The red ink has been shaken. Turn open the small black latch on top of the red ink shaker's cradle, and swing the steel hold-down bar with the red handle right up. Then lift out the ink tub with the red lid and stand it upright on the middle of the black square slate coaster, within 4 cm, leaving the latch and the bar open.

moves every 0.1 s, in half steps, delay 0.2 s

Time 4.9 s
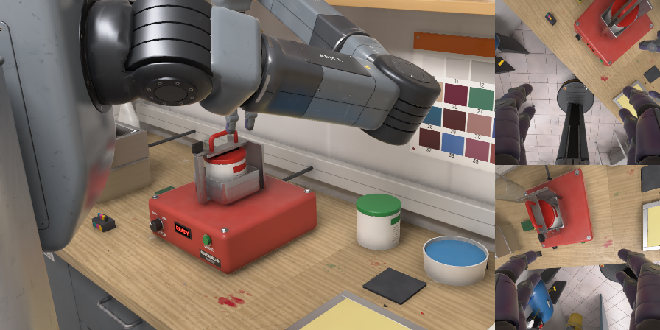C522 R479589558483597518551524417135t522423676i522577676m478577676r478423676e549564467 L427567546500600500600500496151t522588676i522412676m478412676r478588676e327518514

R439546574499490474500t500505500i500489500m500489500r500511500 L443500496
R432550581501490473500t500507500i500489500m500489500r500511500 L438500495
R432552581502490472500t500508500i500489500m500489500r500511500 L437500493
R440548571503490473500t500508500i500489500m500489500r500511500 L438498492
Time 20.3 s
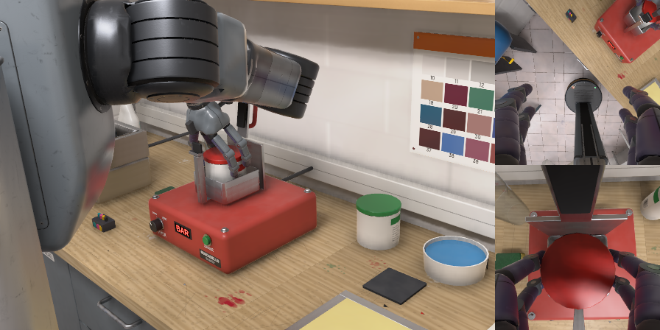C522 R475640611525594523568500426097t522441676i522557676m478557676r478444676e510564503 L395567543500600500600500496151t522588676i522412676m478412676r478588676e301522499

Rt500509500i500484500m500483499r500516500
Rt500514500i500478499m500478498r500522499
Rr500521498
hold
Rm500479498
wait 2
R499492498
R499482498
R496458498
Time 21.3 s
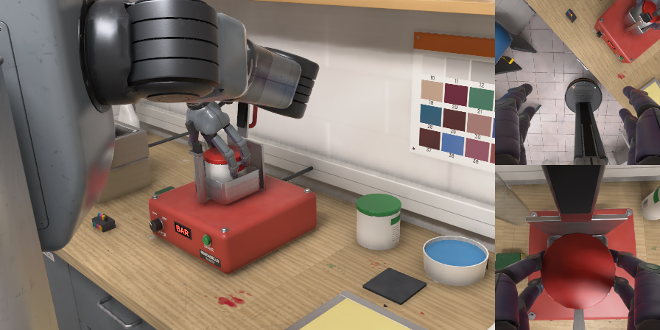C522 R475640611525594523568500426093t523443676i522556676m478555676r478446676e510564503 L395567543500600500600500496151t522588676i522412676m478412676r478588676e301522499

R495434496
R493408493
R495400489
R499398488 L499498496
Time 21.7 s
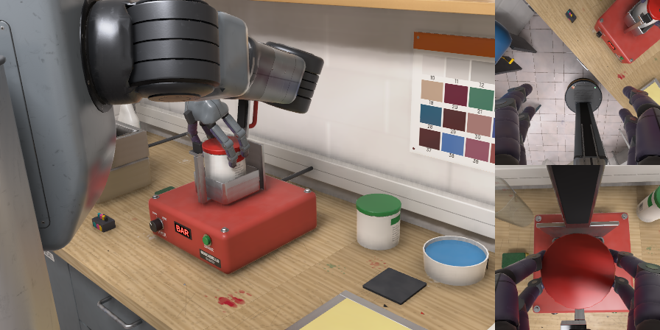C522 R475632610525594523568500426093t523443676i522556676m478555676r478446676e512562503 L395567543500600500600500496151t522588676i522412676m478412676r478588676e301522499

R510408479
R527422465
R547442448
R563466432
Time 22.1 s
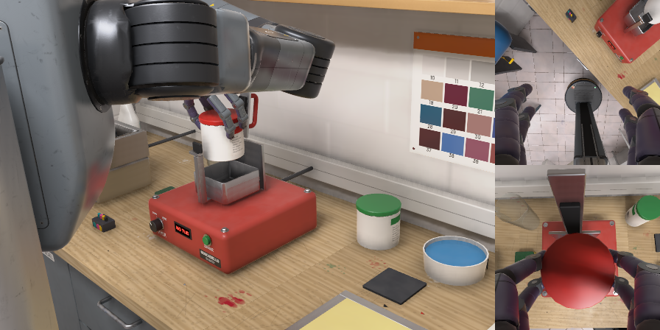C522 R476612607525594524568501426093t523443676i522556676m478555676r478446676e517555503 L395567543500600500600500496151t522588676i522412676m478412676r478588676e301522499

R571486424
R574500424
R577508429
R579514435
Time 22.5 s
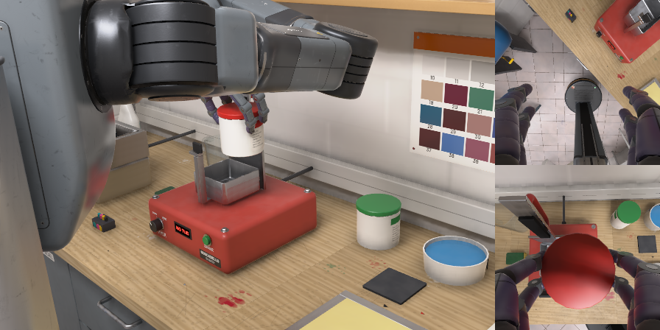C522 R490607593525594524568501426093t523443676i522556676m478556676r478446676e533554492 L396567543500600500600500495151t522588676i522412676m478412676r478588676e301522499

R582520436
R582520436
R584518435
R582516436
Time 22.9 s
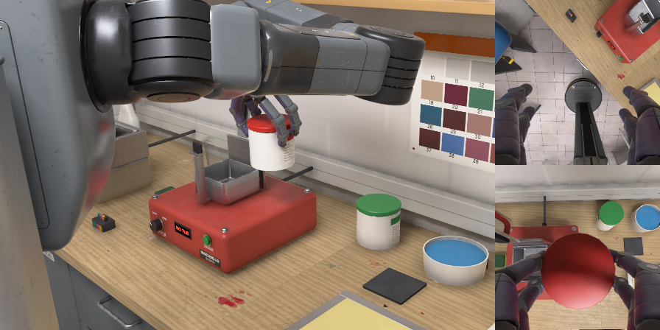C522 R508612579525594524568501427093t523443676i522556676m478556676r478446676e547553476 L395567543500600500600500496151t522588676i522412676m478412676r478588676e301522499

R581518434
R579518435
R580518437
R583518437
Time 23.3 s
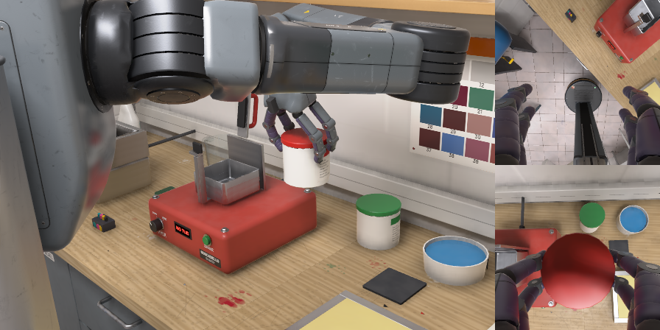C522 R526617565525594524568501426093t523443676i522556676m478556676r478446676e557548457 L396567543500600500600500495151t522588676i522412676m478412676r478588676e301522499

R582518436
R581518434
R580518437
R575524440
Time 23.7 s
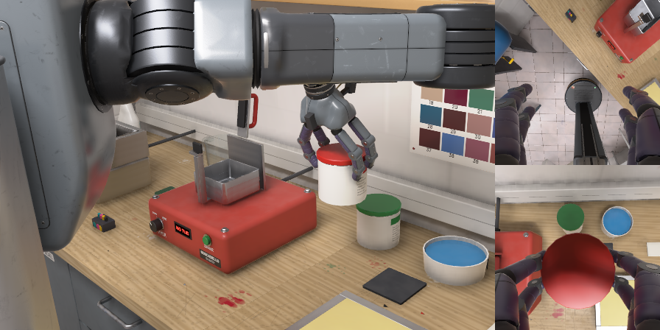C522 R544623551525594523568501426093t523443676i522556676m478555676r478446676e563540440 L396567543500600500600500496151t522588676i522412676m478412676r478588676e301522499

R569532445
R559544452
R549548461
R534538472
